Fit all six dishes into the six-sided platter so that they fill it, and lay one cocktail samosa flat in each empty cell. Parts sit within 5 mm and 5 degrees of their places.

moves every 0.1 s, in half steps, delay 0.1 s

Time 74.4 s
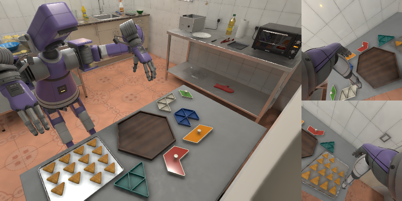C538 R407601352500600500571500429096t515488623i521606624m504606625r487607622e324586351 L492603435500600500429500570096t515512623i521394624m504394625r488393622e477595516

hold
B500501500
B501504499
B503508499
B505513499
B506517498
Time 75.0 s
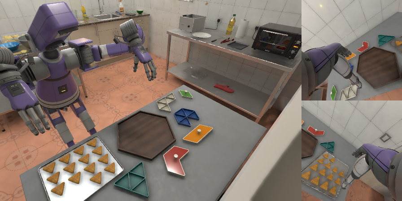C538 R409601353500600500571500429096t515488623i521606624m504606625r487607622e327586353 L494603436500600500429500571096t515512623i521394624m504394625r488393622e480595517

B507520497
B508523497
B509527497
B510530496
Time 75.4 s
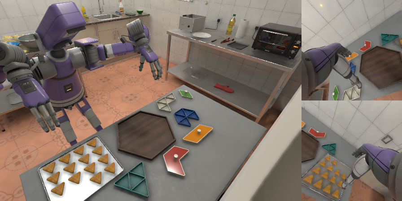C538 R417601356500600500570500429096t515488623i521606624m504606625r487607622e335586357 L502603439500600500430500571096t515512623i521394624m504394625r488393622e490595520

B511532495
B511534495
B512536496
B512537496
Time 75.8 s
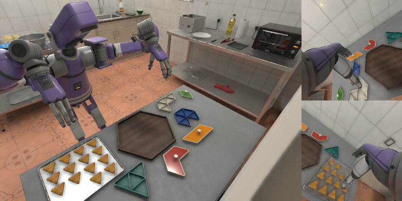C538 R429601362500600500569500428096t515488623i521606624m504606625r487607622e348586365 L516603444500600500431500572096t515512623i521394624m504394625r488393622e504595525

B513538495
B513538495
B513537495
B513537495
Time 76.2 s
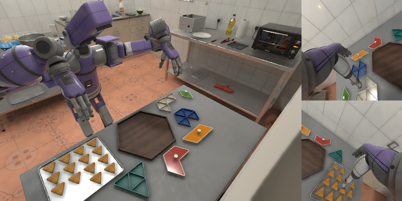C538 R443601369500600500568500427096t515488623i521606624m504606625r487607622e362586373 L531603449500600500432500573096t515512623i521394624m504394625r488393622e521595531

B512537495
B512535495
B511533496
B511532496
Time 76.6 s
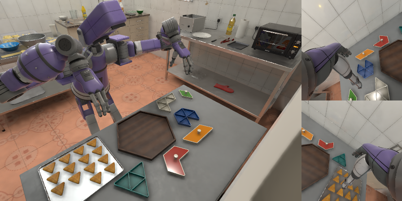C538 R456601375500600500567500426096t515488623i521606624m504606625r487607622e375586380 L546603454500600500433500574096t515512623i521394624m504394625r487393622e536595536

B510529496
B509525496
B507522497
B506519498
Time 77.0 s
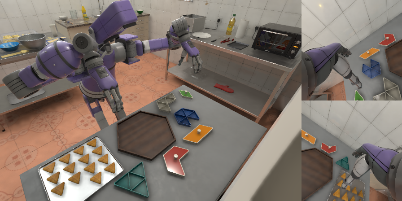C538 R467601380500600500566500425096t515488623i521606624m504606625r487607622e385586385 L557603457500600500434500575096t515512623i521394624m504394625r488393622e548595539

B505515498
B504511499
B502507499
hold
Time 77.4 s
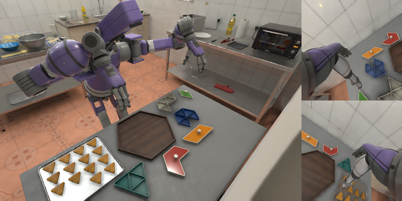C538 R472601382500600500566500425096t515488623i521606624m504606625r487607622e389586387 L563603459500600500434500575096t515512623i521394624m504394625r488393622e553595541

hold
hold
hold
hold
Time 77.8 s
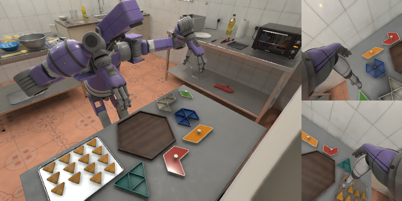C538 R472601382500600500566500425096t515488623i521606624m504606625r487607622e389586387 L562603459500600500434500575096t515512623i521394624m504394625r488393622e553595541

hold
hold
hold
E493500
E470501
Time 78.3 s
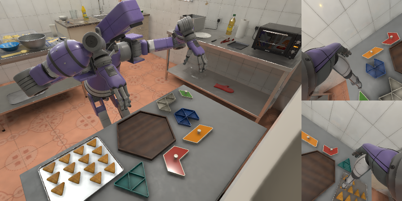C538 R472601382500600500566500425096t515488623i521606624m504606625r487607622e389586387 L563603459500600500434500575096t515512623i521394624m504394625r488393622e553595541

E439501
E411502
E401502
E414501
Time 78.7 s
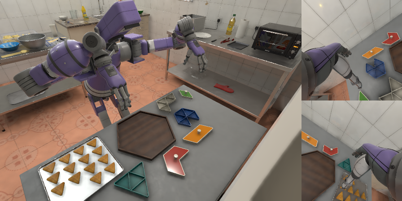C538 R472601382500600500566500425096t515488623i521606624m504606625r487607622e389586387 L563603459500600500434500575096t515512623i521394624m504394625r488393622e553595541

E444501
hold
hold
hold
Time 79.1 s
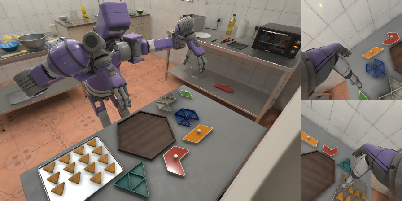C538 R472601382500600500566500425096t515488623i521606624m504606625r487607622e389586387 L563603459500600500434500575096t515512623i521394624m504394625r488393622e553595541

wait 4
Lr500502500
Li501500500m501500500r500520501
Li502500500r501551487
Li502500500m502500500r502561457
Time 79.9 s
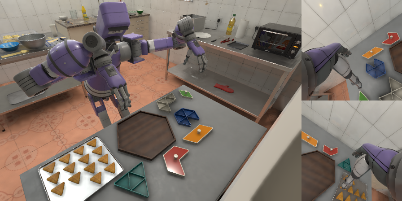C538 R472601382500600500566500425096t515488623i521606624m504606625r487607622e389586387 L563603459500600500434500575096t515512623i522395624m505394625r488408622e553595541

Lr502539448
Lr502513465
hold
Lr500500494
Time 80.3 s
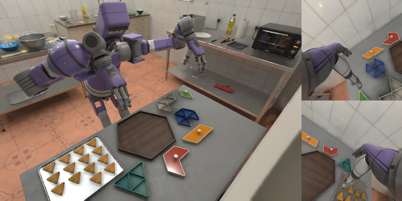C538 R472601382500600500566500425096t515488623i521606624m504606625r487607622e389586387 L563603459500600500434500575096t515512623i523394624m506394625r490460571e553595541

hold
Rr500499500
Ri501500500m501500500r500480501
Ri502500500m502500500r501448487
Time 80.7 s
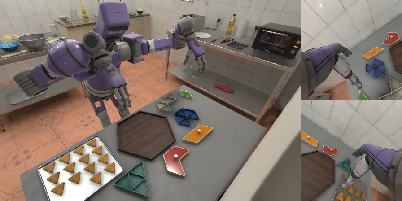C538 R472601382500600500566500425096t515488623i521606624m504606625r487605622e389586387 L563603459500600500434500575096t515512623i523394624m506394625r490460566e553595541

Ri502500500r502439457
Rr502461448
Rr502488463
Rr501498488
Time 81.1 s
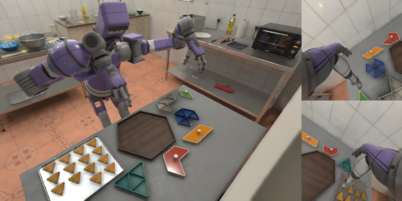C538 R472601382500600500566500425096t515488623i523605624m506606625r489540575e389586387 L563603459500600500434500575096t515512623i523394624m506394625r490460566e553595541

Rr500500495
hold
R503502504503500499500
R507506508507500495500
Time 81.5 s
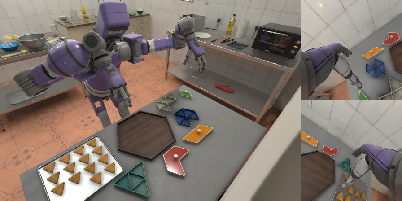C538 R472601382500600500566500425096t515488623i523606624m506606625r490540567e389586387 L563603459500600500434500575096t515512623i523394624m506394625r490460566e553595541

R514512516515502492500
R522516527524504488500e500502500
R528520537533504483500e496506500
R534520548542506479500e496508500
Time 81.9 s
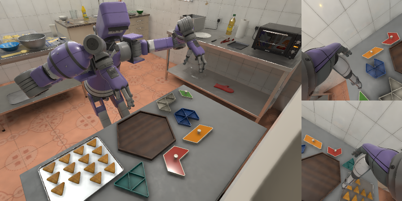C538 R476604387508599514565506424096t515488623i523606624m506606625r490540566e389588387 L563603459500600500434500575096t515512623i523394624m506394625r490460566e553595541

R536520558551510479500e494512499
R538514566563516478500e494512499
R542508573577522476500e493518496
R543492571588526477500e492516498
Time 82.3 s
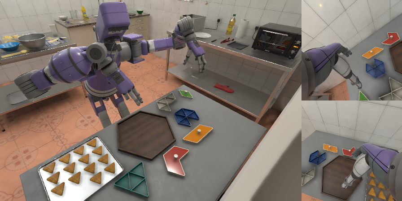C538 R485607402526582551560528425096t515488623i523606624m506606625r490540566e388591387 L563603459500600500434500575096t515512623i523394624m506394625r490460566e553595541

R542478568599532481500e489518499
R540460558610538486500e487518500
R536444543620542489500e486518502
R534430517629544493500e481522502
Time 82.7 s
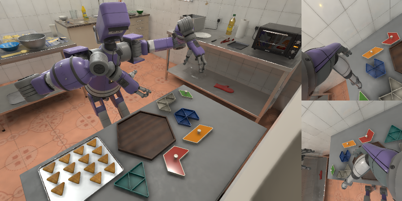C538 R495598417551523583549571450096t515488623i523606624m506606625r490540566e385594387 L563603459500600500434500575096t515512623i523394624m506394625r490460566e553595541

R530424490633544498500e483520503
R522422462636544501500e482516504
R515422436640542503500e475518505
R505436411641540504500e477518506
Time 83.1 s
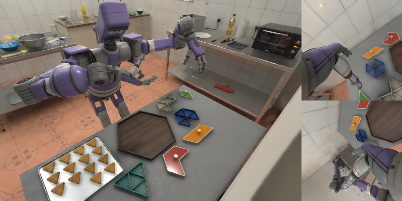C538 R502579412575452546544588519096t515488623i523606624m506606625r490540566e381598388 L563603459500600500434500575096t515512623i523394624m506394625r490460566e553595541

R496452397637536504500e471512508
R486474390635534503500
R478496384637534504500
R472522387637534504500
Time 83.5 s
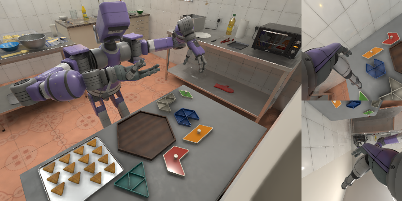C538 R501570387579449467555536575096t515488623i523606624m506606625r490540566e376600389 L563603459500600500434500575096t515512623i523394624m506394625r490460566e553595541

R466544398633532502500
R462564411629532502500
R457580429623532504500
R454590450616532505500
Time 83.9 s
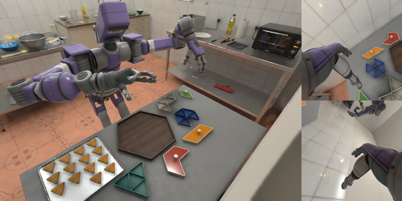C538 R492583364565508425573466560096t515488623i523606624m506606625r490540566e370601392 L563603459500600500434500575096t515512623i523394624m506394625r490460566e553595541

R447598462613534508500e474510512
R443600476602536511500
R437600486591536515500
R429594493580536518500
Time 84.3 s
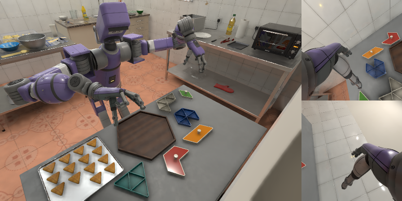C538 R480607357544569443584445499096t515488623i523606624m506606625r490540566e365603394 L563603459500600500434500575096t515512623i523394624m506394625r490460566e553596541

R423588497567534523500
R420582500558530527500
R419572504549524527500
R427560508538518526500
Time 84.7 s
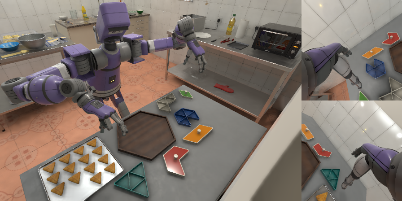C538 R462627358520595475586471458096t515488623i523606624m506606625r490540566e359603398 L563603459500600500434500575096t515512623i523394624m506394625r490460566e553596541

R433548509532514525500
R446534509526510520500
R460524509518508513500
R474516507511504510500
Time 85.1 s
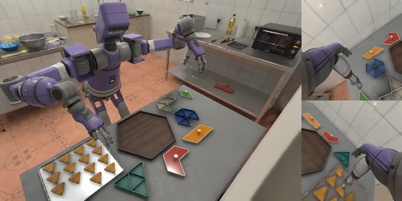C538 R448637361503600496584495445096t515488623i523606624m506606625r490540566e356603400 L563603459500600500434500575096t515512623i523394624m506394625r490460566e553596541

R487506503506502505500
R496502500
hold
R502500501
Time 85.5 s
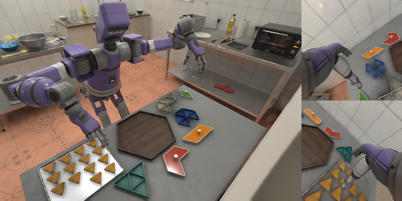C538 R445638362500600500583500444096t515488623i523606624m506606625r490540566e356603400 L563603459500600500434500575096t515512623i523394624m506394625r490460566e553596541

hold
R504502497t500505501i500492501m500495500 Lt500495501i500508501m500505500
R511506492498502499500t500510501i500486501m500489500 Lt500490501i500514501m500511500
R523516485498504499500t500511501i500486500m500488500 Lt500489501i501514500m500512500
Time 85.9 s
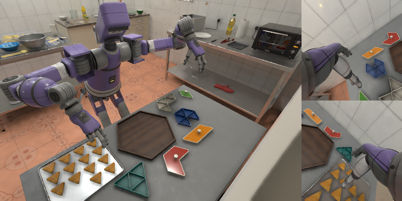C538 R447639361500600500582500443091t515493624i523597626m506601625r490540566e357603400 L563603459500600500434500575090t515507624i523403626m506399625r490460566e553596541

R541528476500506500500t500513500i501489500m500488500 Lt500487500i501511500m500512500
R556538465500508500500t500512500i501488500m500488500 Lt500488500i500512500m500512500
R566544457500510500500t500512500i500487500m500488500 Lt500488500i500506500m500512500
R573548454498510499500t500513500i500488500m500488500 Lt500494500i500505500m500505500
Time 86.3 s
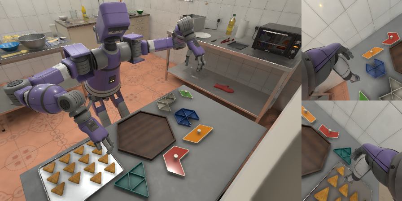C538 R458646354500600500579500439059t515509624i524580625m506585625r490540566e368606393 L563603459500600500434500575059t515491624i524418625m506416625r490460566e553596541

R573550454498512499500t500511500i500488500m500488500 Lt500496500i500503500m500505500
R574550452498512499500t500510500i500489500m501488500 Lt500499500i500501500m500501500
R574550452498512499500t500509500i500495500m501489500 Lt500491499i500504499m500505499r500500499
R573548454497512501500t500509500i500497500m500495500 Lt499500500i500501500m500501500r500500501
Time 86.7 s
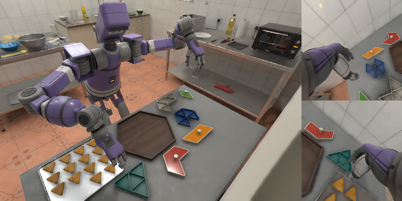C538 R473657344500600500573500432031t515522624i524567625m507569626r490540566e385611387 L563603459500600500434500575051t515486624i524421625m506420625r490460566e553596541

R570548455498512499500t500503500m500496500 Lt500493500i500504500m500505500r500500499
R566548457498510499500t500503500 Lt500502500i500499500m500499500r500500501
R556546464498508499500t500503499i499497499m500497499r500500499 Li500498500m500499500
R547538470498508499500t500501500i500499500m500499500r501500500 Lt500503500
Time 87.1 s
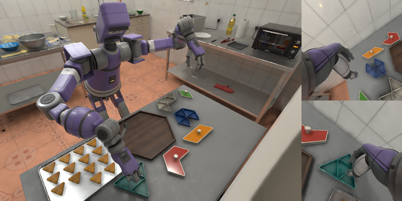C538 R488667335500600500568500427023t515527624i524565625m507565625r490540566e403617385 L563603459500600500434500575048t515485624i524422625m506421625r490460566e553596541

R528528480t500501500
R514518489m500501500
R504508496r499500500
Rr499500500
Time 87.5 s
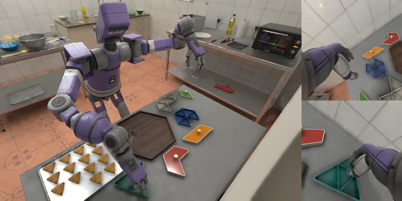C538 R492672332500600500567500425022t515528624i524565625m507565625r490540566e409619386 L563603459500600500434500575050t515486624i524421625m506421625r490460566e553596541

hold
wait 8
R500502500
R500504500
R499508502
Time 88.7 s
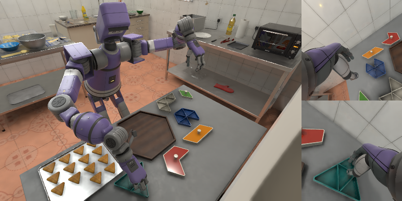C538 R492672332500600499567499425022t515528624i524565625m507566625r490540566e409619386 L563603459500600500434500575050t515486624i524421625m506421625r490460566e553596541

R499510502
R500512500
R500510500
R500510500
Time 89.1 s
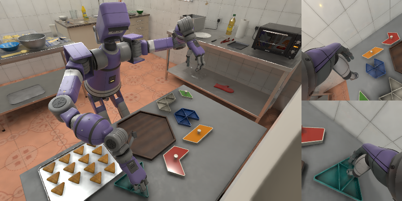C538 R492674333500600499567499425022t515528624i524565625m507566625r490540566e409620386 L563603459500600500434500575050t515486624i524421625m506421625r490460566e553596541

R500510500
R500512500
R502510501
R502510501
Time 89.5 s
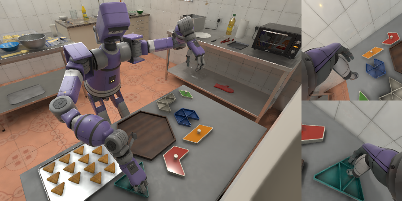C538 R492676333500600499567499425022t515528624i524565625m507566625r490540566e409621386 L563603459500600500434500575050t515486624i524421625m506421625r490460566e553596541

R500510500
R500510500
R500510500
R500510500
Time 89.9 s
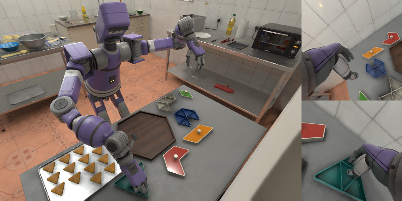C538 R492678333500600499567499425022t515528624i524565625m507566625r490540566e409622386 L563603459500600500434500575050t515486624i524421625m506421625r490460566e553596541

R500500500
hold
hold
hold
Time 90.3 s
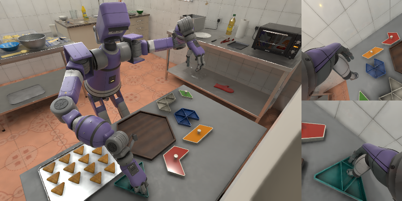C538 R492678333500600499567499425022t515528624i524565625m507566625r490540566e410622386 L563603459500600500434500575050t515486624i524421625m506421625r490460566e553596541

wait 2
R498500499502502501500
R496500498t500502500i500497500m500498500
Rt500505500i500495500m500495500
Ri500495500
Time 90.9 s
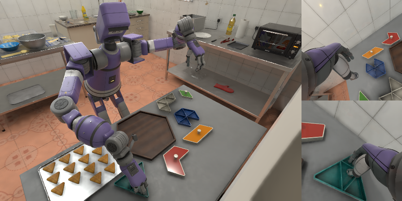C538 R491678332500600500566500425020t515530624i524563626m507564625r490540566e410622386 L563603459500600500434500575050t515486624i524421625m506421625r490460566e553596541

Rt500504500i500494500m500495500
Rt500504500i500494500m500495500
Rt500504500i500494500m500495500
Rt500504500i500494500m500495500
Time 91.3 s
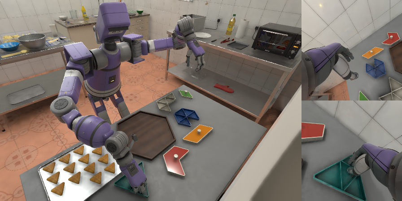C538 R491678332500600500566500425007t515535624i524556626m507558625r490540566e410622386 L563603459500600500434500575050t515486624i524421625m506421625r490460566e553596541

Rt500504500i500495500m500495500
Rt500499500m500495500
R500500500t500507498i498495498m499498499r500500499
Rt501516494i497492496m499495496r500500497
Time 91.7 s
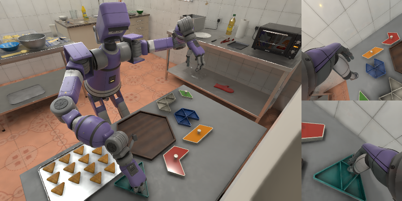C538 R491678332500600500566500425001t515536625i524552626m507552626r490540566e410622386 L563603459500600500434500575050t515486624i524421625m506421625r490460566e553596541

Rt502523490i497490495m499493495
Rt503521491r500500497
Ri497489496m499491496r500500497
hold
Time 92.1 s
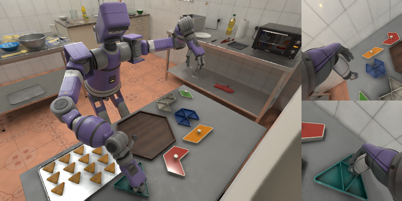C538 R491678332500600500566500425000t515539624i524551625m506553624r490540562e410622386 L563603459500600500434500575050t515486624i524421625m506421625r490460566e553596541

Rr500500497
hold
Ri498488495r500501497
hold
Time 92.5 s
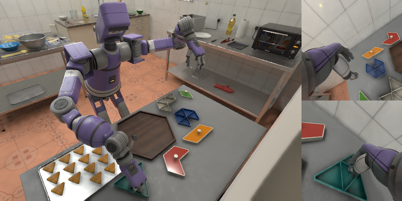C538 R491678332500600500566500425000t515539624i523551626m505552625r490540559e410622386 L563603459500600500434500575050t515486624i524421625m506421625r490460566e553596541

hold
R500486500t503521491i496490495r500501498
R502472505
R513456527
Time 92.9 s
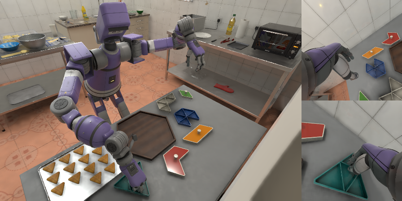C538 R491676332500600500566500425000t515538624i525550625m505552625r490542556e409621386 L563603459500600500434500575050t515486624i524421625m506421625r490460566e553596541

R525450553
R535462578
R541482592
R546494599e520500501
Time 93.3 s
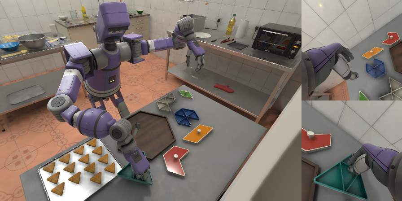C538 R497668345500600500566500425000t515539624i525550625m505552625r490542556e409619386 L563603459500600500434500575050t515486624i524421625m506421625r490460566e553596541

R549498603e530500502
R549498603e538504506
R545498601e543506508
R545498601e549506509
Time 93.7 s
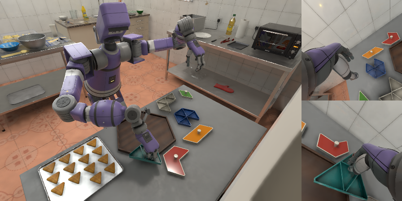C538 R507667368500600500566500425000t515539624i525550625m505552625r490542556e416620387 L563603459500600500434500575050t515486624i524421625m506421625r490460566e553595541

R547500602e556508513
R547498602e561508517
R545498597e563508521
R541504592e562508524
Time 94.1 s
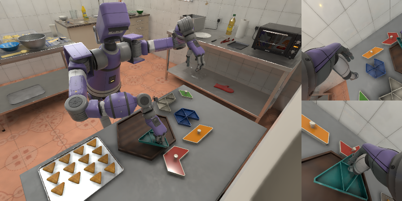C538 R517667389500600500566500425000t515539624i525550625m505552625r490542556e429621390 L563603459500600500434500575050t515486624i524421625m506421625r490460566e553596541

R538506584e559508525
R527508558
R517512533
R507506513
